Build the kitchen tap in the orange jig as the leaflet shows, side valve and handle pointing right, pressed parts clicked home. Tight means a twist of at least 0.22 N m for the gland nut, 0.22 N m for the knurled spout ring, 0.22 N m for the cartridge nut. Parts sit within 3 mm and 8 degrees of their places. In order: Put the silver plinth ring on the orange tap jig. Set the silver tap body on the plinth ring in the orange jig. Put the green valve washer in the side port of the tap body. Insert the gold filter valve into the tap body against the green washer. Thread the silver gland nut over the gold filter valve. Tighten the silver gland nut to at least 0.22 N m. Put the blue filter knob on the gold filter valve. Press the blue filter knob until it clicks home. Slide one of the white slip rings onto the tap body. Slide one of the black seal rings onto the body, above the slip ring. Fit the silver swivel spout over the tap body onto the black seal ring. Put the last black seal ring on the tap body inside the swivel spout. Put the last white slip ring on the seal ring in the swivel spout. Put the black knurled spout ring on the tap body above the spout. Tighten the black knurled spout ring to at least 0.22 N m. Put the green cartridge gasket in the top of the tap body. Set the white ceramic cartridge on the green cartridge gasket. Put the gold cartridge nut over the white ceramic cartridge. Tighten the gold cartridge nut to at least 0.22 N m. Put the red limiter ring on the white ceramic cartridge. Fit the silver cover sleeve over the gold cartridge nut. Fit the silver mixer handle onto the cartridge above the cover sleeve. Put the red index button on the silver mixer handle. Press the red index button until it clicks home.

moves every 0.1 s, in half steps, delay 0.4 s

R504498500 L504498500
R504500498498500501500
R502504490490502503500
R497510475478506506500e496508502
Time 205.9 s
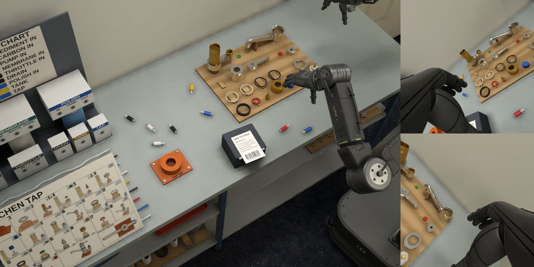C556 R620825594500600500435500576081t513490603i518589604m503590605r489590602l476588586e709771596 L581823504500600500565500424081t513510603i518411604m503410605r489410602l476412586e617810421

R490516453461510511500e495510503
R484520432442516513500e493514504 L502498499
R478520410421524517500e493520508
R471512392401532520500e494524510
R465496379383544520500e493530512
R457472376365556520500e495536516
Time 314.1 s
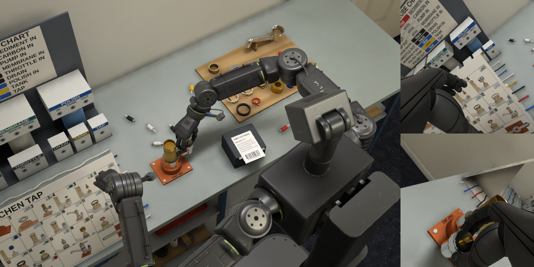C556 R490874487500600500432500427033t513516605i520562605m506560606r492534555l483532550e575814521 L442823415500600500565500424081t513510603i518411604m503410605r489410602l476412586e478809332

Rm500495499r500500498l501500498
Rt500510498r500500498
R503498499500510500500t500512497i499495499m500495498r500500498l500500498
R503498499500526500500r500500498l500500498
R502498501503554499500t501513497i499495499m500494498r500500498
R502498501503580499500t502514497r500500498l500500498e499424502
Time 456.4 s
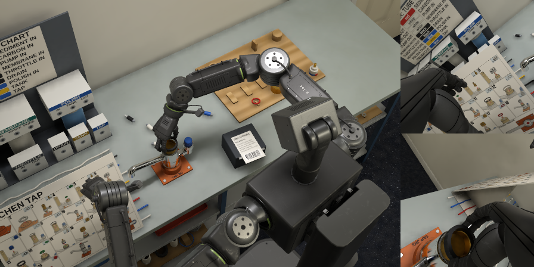C556 R475858477502600503439503421049t513508604i520569605m505570605r491536547l482535543e558801511 L434823410500600500565500424081t513510603i518411604m503410605r489410602l476412586e470810327

R503514499e495508497
R503514499e495510497
R503512499e496510498
R503508499e495506497
Re495502497
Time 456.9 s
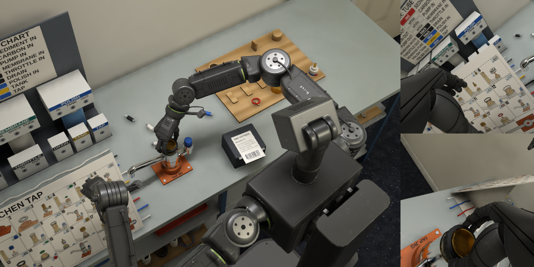C556 R475861477500600500439500420049t513508604i520569605m505570605r491536547l482535543e559803511 L434823410500600500565500424081t513510603i518411604m503410605r489410602l476412586e470809326

hold
hold
hold
R503498499500514500500
R503498499500532500500
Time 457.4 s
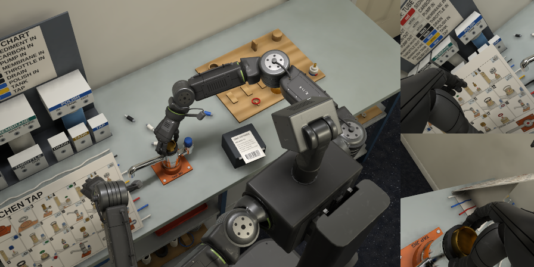C556 R475863477500600500439500421049t513508604i520569605m505570605r491536547l482535543e558803511 L434823410500600500565500424081t513510603i518411604m503410605r489410602l476412586e470809326

R503500499500566500500e513434500
R503500499500594500500
R503498499500598500500
R503498499499588502500
R503498499499576502500
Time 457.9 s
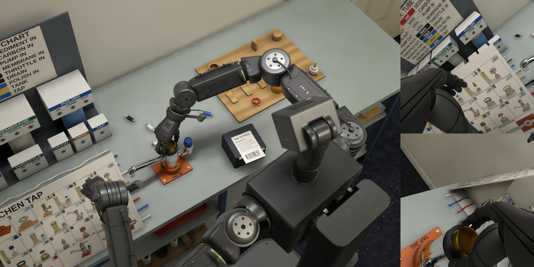C556 R475863477500600500429501430049t513508604i520569605m505569605r491536547l482535543e560800511 L434823410500600500565500424081t513510603i518411604m503410605r489410602l476412586e470809326

R504498502499570502500e439368343
R505498503500560500500t502517499i499494500e446402355
R505498503500550500500e468448409
R504500500501540498500e491490478
R504500502500538500500
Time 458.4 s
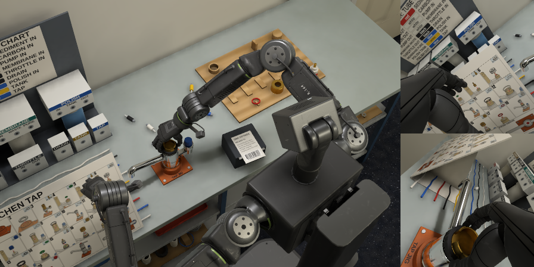C556 R475863477500600500402500482049t511507604i520568605m505569605r491536547l482535543e554772495 L434823410500600500565500424081t513510603i518411604m503410605r489410602l476412586e470810327

R504500502500536500500e507520531
R503498499500536500500
R503498499500534500500e502524526
R503500499500536500500e501524523
R503500499500556500500e496540529
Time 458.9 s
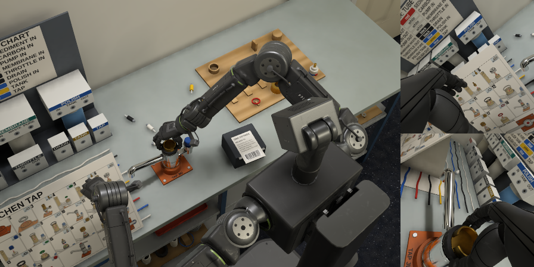C556 R475863477500600500401500511049t513508605i520569606m505569605r491536547l482535543e551767487 L434823410500600500565500424081t513510603i518411604m503410605r489410602l476412586e470809327

R502500501500588500500e484564530
R502500501500614500500e470590527
R504500502502630501500e458614516
R505500503502632501500
R506500501500628500500t503515498e442554447
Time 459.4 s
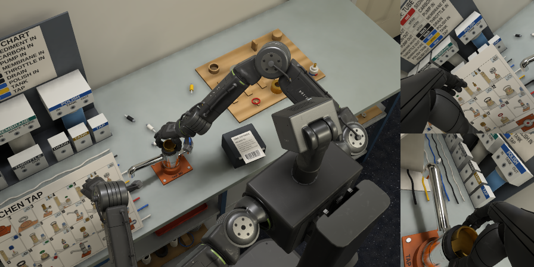C556 R475863477500600500410500543049t512508605i520569606m505569605r491536547l482535543e551773493 L434823410500600500565500424081t513510603i518411604m503410605r489410602l476412586e470810327

R504500500500602500500t501507500i500497500m500497500e447512428
R505500498500570500500t499500500i500501500m500501500e461492435
Rt499499500i500502500m500502500
R505498498500508500500t500499500i500502500m500502500
R504500500500470500500t500498500i500502500m500502500e513508527
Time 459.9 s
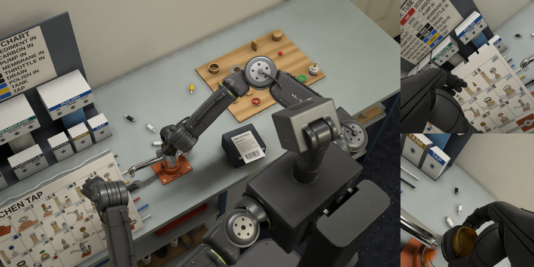C556 R475863478500600499471500596049t512507604i520568606m505569605r491536547l482535543e542787490 L434823410500600500565500424081t513510603i518411604m503410605r489410602l476412586e470810327

R503498499500430500500t500497500i500503500m500504500e536530570
R503500499500398500500m500503500e556550601
R502498501499380502500t501499500i500503500m500503500r500498502l500500502
R502498501501372503500m500501500r500498503l500499503
R503496499501368503500r500498506l501498505
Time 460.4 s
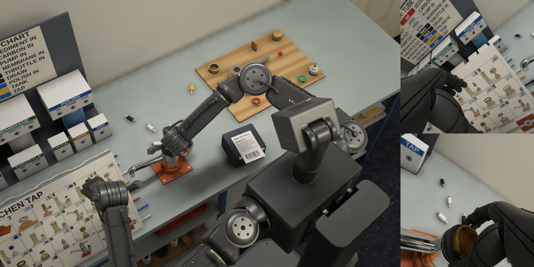C556 R475863477500600500473501596056t511504604i520572606m505573605r491536547l482535543e542787489 L434823410500600500565500424081t513510603i518411604m503410605r489410602l476412586e470809327

R504496497501368503500
R504496497499368502500l500500502e561506552
R504498500499370502500r500500502l500500501
R502496501498374504500l500500501
R499494502497376505500r500500502
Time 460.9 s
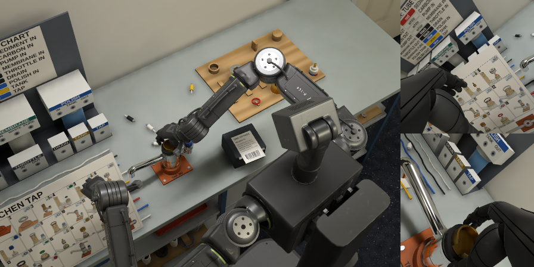C556 R475863477501600500410501544059t512503604i520575606m505575605r491534553l482533548e555792507 L434823410500600500565500424081t513510603i518411604m503410605r489410602l476412586e470809326

R499494502497376505500l500500501
R499496502495374504500
R502498501496372503500
R504498497495384502500t500505500i500496500m500495500
R504498497494414503500
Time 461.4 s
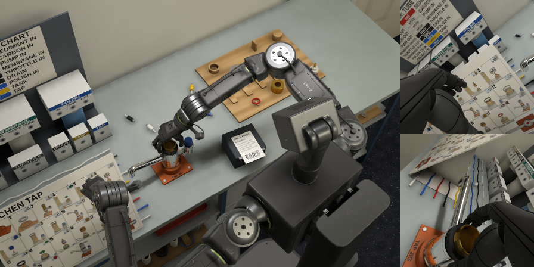C556 R475863477502600502408502461059t512503604i520575606m505575605r491534555l482533549e562799513 L434823410500600500565500424081t513510603i518411604m503410605r489410602l476412586e470809326

R503496495496446503500t500505500i500496500m500495500
R504498497t500504500i500496500m500501500
Rt500499500i500496500m500501500
Rt499500500i499500500m500499500
Rt500506500i499498500m500496500
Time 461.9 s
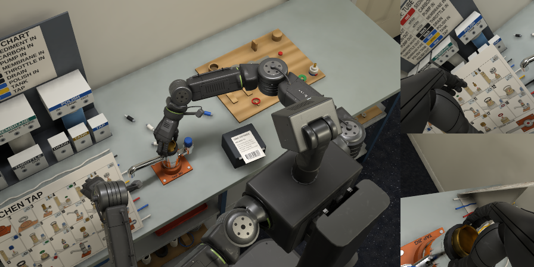C556 R475863477500600500453500412052t513507605i520571606m505571605r491534555l482533550e557813509 L434823410500600500565500424081t513510603i518411604m503410605r489410602l476412586e470809326

Rt500513499i499495499m500493499r500500498l501500498
Rt501517498i500493499m500492498
R502498501500506500500r500500497e502494501
R502498501500520500500t500517498i500492499m500491498l501500498e513488509
R502498501500548500500r500500498
R502498501500586500500i499492500r500500498l500500498e540452532 Le498496499
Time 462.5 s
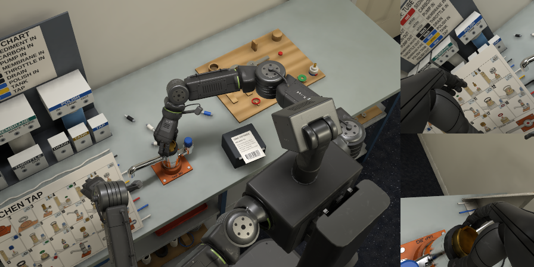C556 R475863477500600500458500409049t513508604i520569605m505570605r491534554l482533548e556814509 L434823410500600500565500424081t513510603i518411604m503410605r489410602l476412586e470809326

R502498501502614501500t500516498r500500498l500500498
R504498502499624502500
R504498500498624504500r500500498l500501498e514420503
R504500500496628503500e499450493
R504498500498636504500
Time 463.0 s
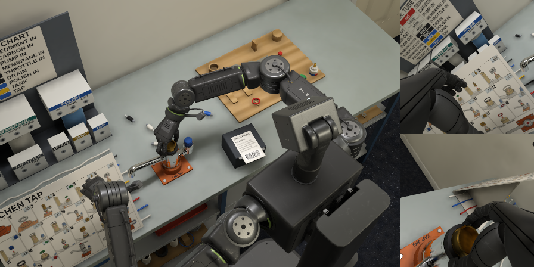C556 R475863477501600502427502431049t514509604i521569605m506570605r492533551l482533545e561807512 L434823410500600500565500424081t513510603i518411604m503410605r489410602l476412586e470809326

R502498501500644504500m499491499r500501499l500501499
R502498501502650505500e438490450
R502498501503652504500e421484430
R502498501504654502500
R504498502504648500500r500501499e410468395
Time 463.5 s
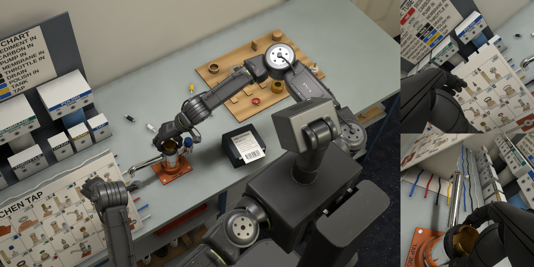C556 R475863477502600499401502512048t513509604i521570606m506571605r492534549l482534543e560796511 L434823410500600500565500424081t513510603i518411604m503410605r489410602l476412586e470809327

R504498502504640500500t500513499i499493499m500492499e411444371
R504496500504608500500t500506500i500497500m500497500e431438381
R504496500504572500500t500501500i500501500m500501500r500499501
R504496500503534499500t500499500i500502500m500502500
R506498501500506500500t500499500i500502500m500502500
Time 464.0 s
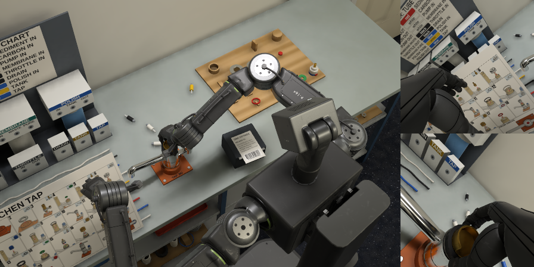C556 R475863477500600498457502590049t513508604i520569605m505570605r492535548l482535543e545792496 L434823410500600500565500424081t513510603i518411604m503410605r489410602l476412586e470809327

R504498502500466500500t500498500i500502500m500502500e515506528
R503500499500426500500t500496500i500504500m500504500e537526568
R503498499500396500500m500503500e559546600
R503498499500380500500l500500501
R504498502499372502500r500500502l500499503
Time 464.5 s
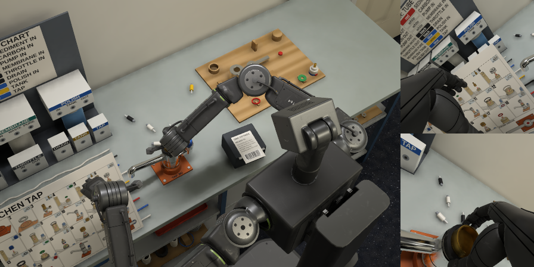C556 R475863477500600500481500598054t513506604i521572605m506572605r492534548l482535543e541787487 L434823410500600500565500424081t513510603i518411604m503410605r489410602l476412586e470809327

R504498500499368502500t500501500i499500500r500501504
R504496497499366502500t500501500r500500504l501499504e570510565
R504496497499366502500l500500503
R503496499498370504500r500500502e546508537
R502496501497374505500r500500502l500500501
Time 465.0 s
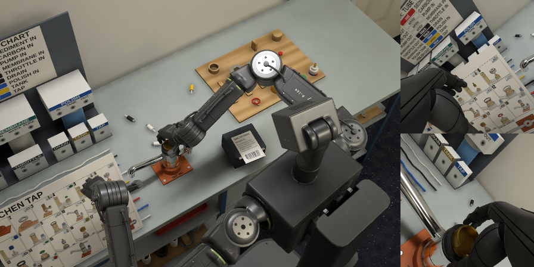C556 R475864477502600500419501558060t513503604i521575605m506575605r492534550l482534545e553792504 L434823410500600500565500424081t513510603i518411604m503410605r489410602l476412586e470809326

R499496502497378505500l500500501
R498494504497378505500r500500502
R499496502497374505500
R502496501496370503500l501499501
R504498497494386503500t500505500i500495500m500495500
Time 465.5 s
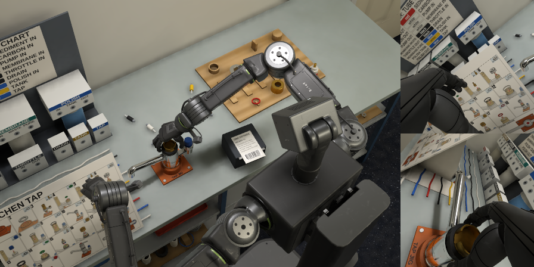C556 R475864477502600501403503475059t513503604i520575605m506575605r492534554l482534549e562796512 L434823410500600500565500424081t513510603i518411604m503410605r489410602l476412586e470809326

R505498496494416503500
R505498496496450503500t500505500i500496500m500495500
Rt500501500i500501500m500495500
Rt499500500m500498500
Rt500506500i500497500m500498500r500500499
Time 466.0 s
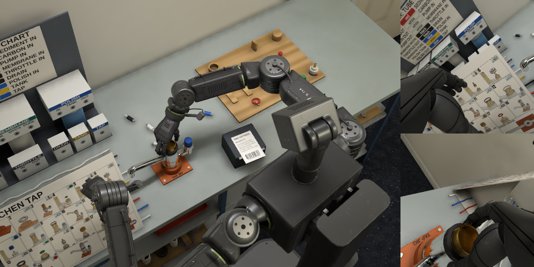C556 R475863477501600500448501414053t513507604i520572605m506572605r492534556l482533550e557813510 L434823410500600500565500424081t513510603i518411604m503410605r489410602l476412586e470809326

Rt500513500i500493500m500495499r500500497l500500498
Rt500517498i500491499m500493498
Rm500492498l500500498
R503498499500508500500t500516498r500500498l501500498e499490502
R503498499500522500500m500492499r500500498
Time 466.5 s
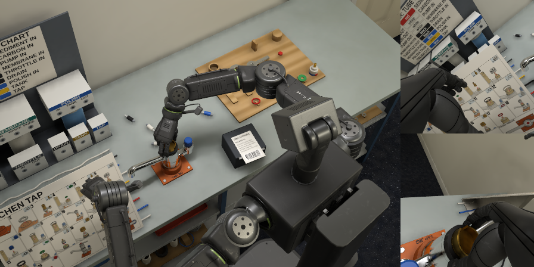C556 R475863477500600500458500409050t513508605i520570606m505570605r492534555l482533549e556814509 L434823410500600500565500424081t513510603i518411604m503410605r489410602l476412586e470809326

R502498501500552500500i499493500r500500498l500500498
R502498501500588500500
R502498501500614500500t502516499r500500498l500500498e536420526
R503498499499624502500e528398512
R504500500499626502500t501516498r499500498l500501498e511422501
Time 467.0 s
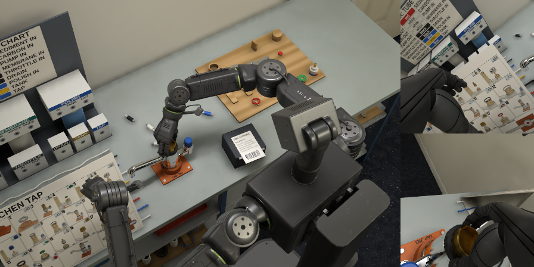C556 R475863477500600500449500414049t512508604i521569605m505569605r492534551l483533546e557812510 L434823410500600500565500424081t513510603i518411604m503410605r489410602l476412586e470810327

R505500498499628502500e497450492
R503500499498636504500
R503498499500644504500t500515498i499491499r500501499l500501499
R500498500500652504500e438492450
R500498500502654505500e421488430
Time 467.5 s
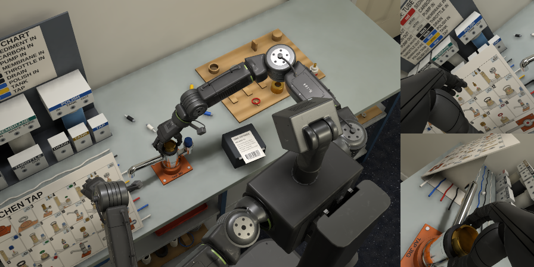C556 R475863477502600501403502477049t513509605i520570605m505570605r492534549l482534544e562798513 L434823409500600500565500424081t513510603i518411604m503410605r489410602l476412586e470809327

R500498500503654504500e412490414
R503498499504648500500t502515499r500501499e408464390
R504498500503638499500t502513499i499494500m500494499e413444372
R504496500503606499500t501505500i500498500m500498500e433442385
R504496500503570499500t500501500i500501500m500501500r500499501
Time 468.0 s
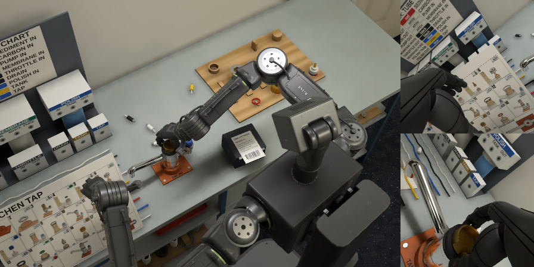C556 R475863477500600498427501568049t512508604i520569605m505569605r492535548l482535543e552795504 L434823410500600500565500424081t513510603i518411604m503410605r489410602l476412586e470809327

R504496500503532499500t500499500i500502500m500502500
R504498500501504498500t500499500i500502500m500502500
R504498500500462500500t501498500i500503500m500502500e515512532
R503500499500424500500t501497500i500504500m500504500e540532575
R503500499500394500500t501497500e559546600
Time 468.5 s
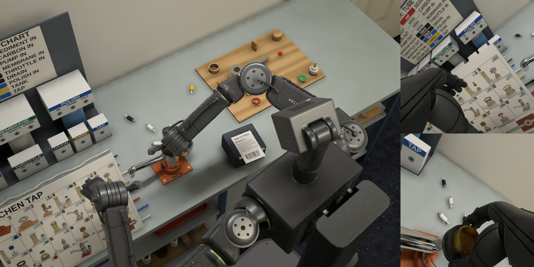C556 R475863477500600500485500599052t512506604i520571605m505571605r492535548l482535543e540787486 L434823409500600500565500424081t513510603i518411604m503410605r489410602l476412586e470809327

R503498499500380500500t500498500r500500503l500499503
R503498499499372502500l500499502
R504498497499368502500t500501500l500499505
R504498497499368502500r500500504l500500503e569506563
R504498500499368502500l500500502
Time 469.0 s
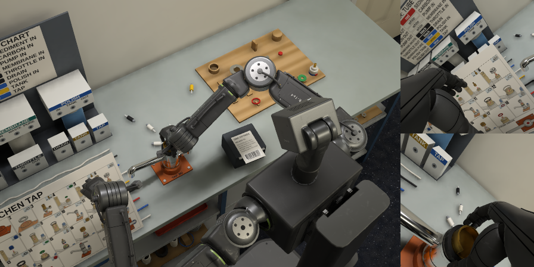C556 R475864478501600500442501581060t513503604i520575605m505575605r492534549l482534543e547791498 L434823410500600500565500424081t513510603i518411604m503410605r489410602l476412586e470809327

R504496500499370502500r500500504l500500501
R502494501498374504500r500500502l500500501
R499494502497376505500
R499496502495376504500l501499502
R499496502495374504500
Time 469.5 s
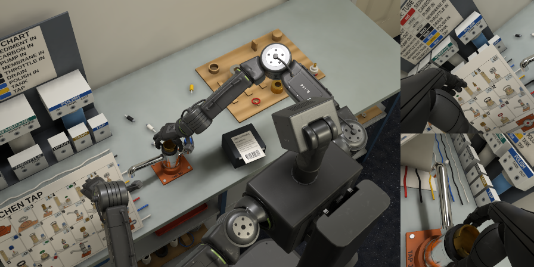C556 R475864477503600501400503507059t513503604i520575605m505575605r492534554l482533548e560793510 L434823410500600500565500424081t513510603i518411604m503410605r489410602l476412586e470809326

R501498498495372502500t500501500i500499500m500499500
R502498496494390503500t500506500i500494500m500495500
R505498496495420502500e463538467
R504498497496454503500t500505500i500494500m500495500
Rt499500500i499500500m500495500
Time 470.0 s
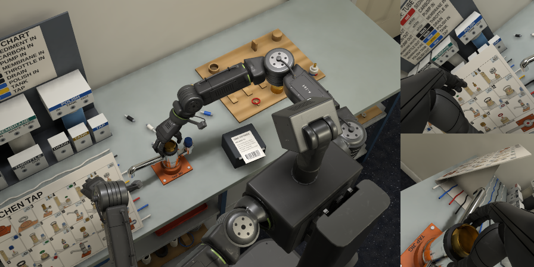C556 R475863478502600502428502430059t513504604i520575605m505575605r492534555l482532550e560808512 L434823410500600500565500424081t513510603i518411604m503410605r489410602l476412586e470809326

Rt499501500i500499500m500499500
R504498500t500508500i500496500m500498500r500500499l500500499
Rt500515499i500493500m500496499r500500497l500500498
Rt501517499i499492500m500493499
Rl501500498
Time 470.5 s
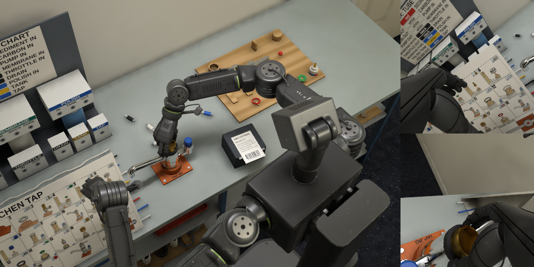C556 R475863477500600499457500410052t513506604i520571605m505570605r492534555l482532550e556813508 L434823410500600500565500424081t513510603i518411604m503410605r489410602l476412586e470809326

R503498499500508500500t501516498i499491499m500492498r500500498l501501498
R503498499500522500500r500500498
R503498499502554501500r500500498l500500498
R502498501502592501500e542448533 Le497500501
R502498501502618501500t501517498m500493499r500500498l500500498
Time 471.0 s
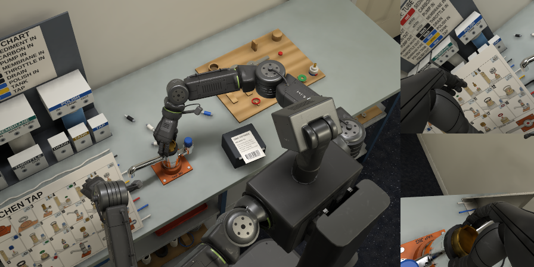C556 R475863477500600500457500410049t513508605i520570606m505569605r492534552l483533547e556813509 L434823410500600500565500424081t513510603i518411604m503410605r489410602l476412586e470809326

R504498500499626502500
R505500498496626503500e509408496
R505500498496628503500r500501498l500501499e496452491
R504498500496636503500
R502498501500644504500
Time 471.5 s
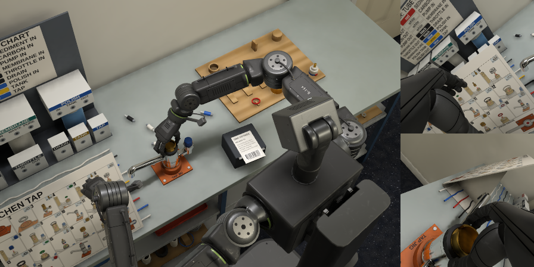C556 R475864477501600502415502448049t513508604i520569605m506569605r492534549l482533544e562802513 L434823410500600500565500424081t513510603i518411604m503410605r489410602l476412586e470809326

R502498501502652505500e434494445
R500496500503654504500t503515499r499501499l500501499e420488427
R502498501504654502500e413490412
R503498499503648499500e410466391
R504498497503634499500t502513499i499494500m500495499e417446374
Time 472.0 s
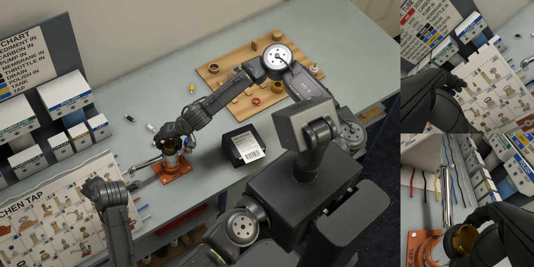C556 R475864477502600499406502535049t512509604i520570605m506570605r492535548l482534543e557796509 L434823410500600500565500424081t513510603i518411604m503410605r489410602l476412586e470809326

R504496497504602500500t500505500i500499500m500499500e436446388
R504496497504566500500t501500500i500501500m500501500
R503496499502530501500t501499500i500502500m500502500
R504498500500500500500t501499500i500502500m500502500
R504498500498458499500t501498500i500503500m500502500e519510537
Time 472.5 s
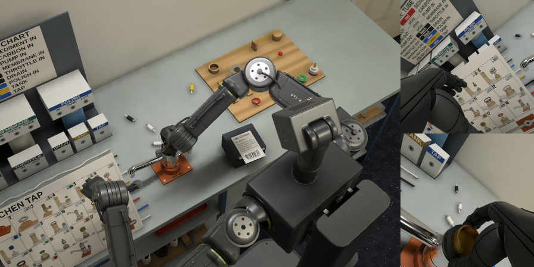C556 R475864478500600499473501596050t512507605i520569605m505569605r491536547l482535543e542789490 L434823410500600500565500424081t513510603i518411604m503410605r489410602l476412586e470809327

R505500498499422497500t501497500i500504500m500503500e542532576
R503500499500392500500e560548601
R503498499500378500500t500499500m500502500r500500501l500499503
R503498499499372502500r500498505
R504498497499368502500m500501500r500499504l501498505
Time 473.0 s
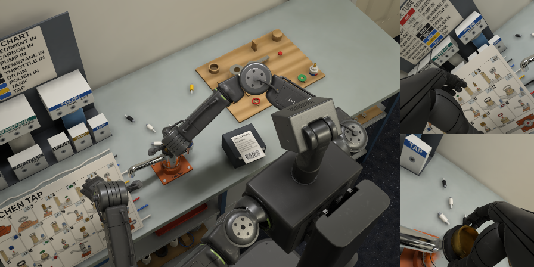C556 R475863477500600500468500595056t513504605i520573605m505573605r491536547l482535542e542788490 L434823409500600500565500424081t513510603i518411604m503410605r489410602l476412586e470809327

R504498497499368502500r500498504l500500503e569508563
R504498500499368502500r500500504l500500503
R504498502498372504500r500500504
R502496501498374504500r500500502
R500494500497376505500r500500501
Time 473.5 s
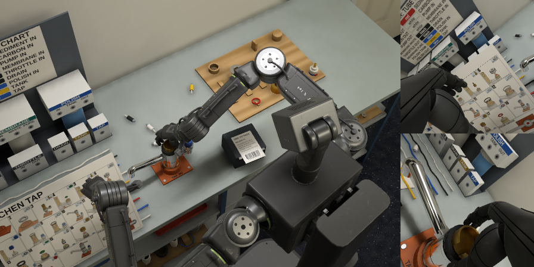C556 R475864477502600500408501539059t513503605i520575605m505575605r491534551l482533547e556793507 L434823410500600500565500424081t513510603i518411604m503410605r489410602l476412586e470809326

R499494502497376505500l501500501
R499496502496374503500
R501498498495372502500t500501500i500499500m500499500l501499501
R502498496495392502500t500505500i500495500m500495500e451562464
R505498496494424503500
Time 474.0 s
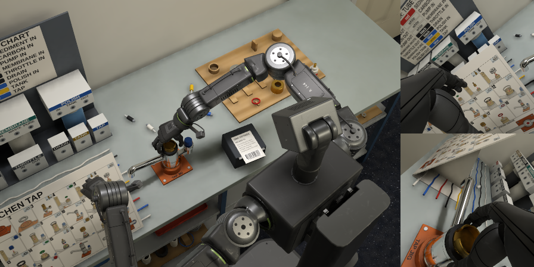C556 R475864477502600502410502457059t513503605i520575605m505575605r491534555l482534549e562800513 L434823410500600500565500424081t513510603i518411604m503410605r489410602l476412586e470809326

R504498497496458503500t500505500i500495500m500495500
R505498498499480502500t499500500i500495500m500495500
Rt500503500i500499500m500499500
Rt500510500i499497500m500497500r500500499l500500499
Rt501516499i499494500m500494499r500500497l500500498
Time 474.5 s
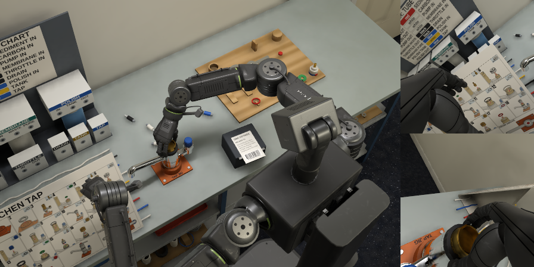C556 R475864477500600500454500411052t513507605i520571605m505570605r491534555l482533550e556813509 L434823410500600500565500424081t513510603i518411604m503410605r489410602l476412586e470810326

Rt501516499
R503498499t501516498i500492499m500492498l501500498
R503498499500510500500r500500498l501500498
R503498499500526500500r500500498
R502498501500560500500r500500498l500500498
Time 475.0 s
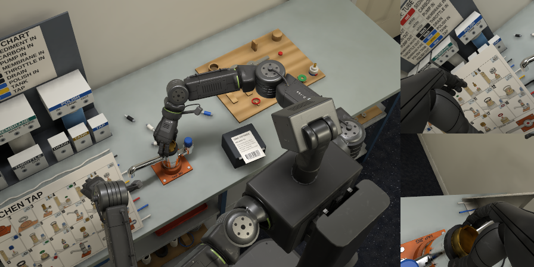C556 R475864477500600500458500409049t513508605i520570605m505570605r492534553l482533548e556813508 L434823410500600500565500424081t513510603i518411604m503410605r489410602l476412586e470809327

R502498501502596501500e543444531
R502498501502618501500m500493499r500500498l500500498
R504498500499624502500
R505498498496624503500e506418497
R505498498496628503500t500516498i498492500r500501499l500501499e494458490
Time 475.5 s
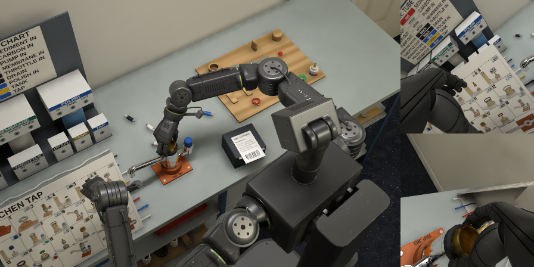C556 R475864477501600501436501423049t513508605i521569605m505569605r492533550l482533546e559810512 L434823410500600500565500424081t513510603i518411604m503410605r489410602l476412586e470809326

R503498499498634504500
R503498499500642504500
R502498501502648505500e435492446
R502498501503652504500t502514499m500491499r500501499l500501499e420486427
R502498501504654502500e413488412
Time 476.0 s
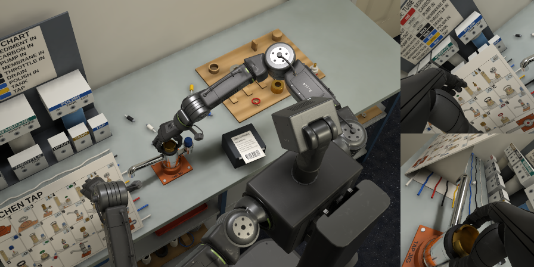C556 R475864477502600500400502498049t512509604i520570605m505570605r492534549l482534544e561796512 L434823410500600500565500424081t513510603i518411604m503410605r489410602l476412586e470809326

R503498499502648501500e410466391
R503498499503636499500t501512499i499494499m500495499e417450376
R504496497503602499500t500505500i500499500m500499500e434448387
R504496497503566499500t501500500i500501500m500501500
R504496497503530499500t501499500i500502500m500502500
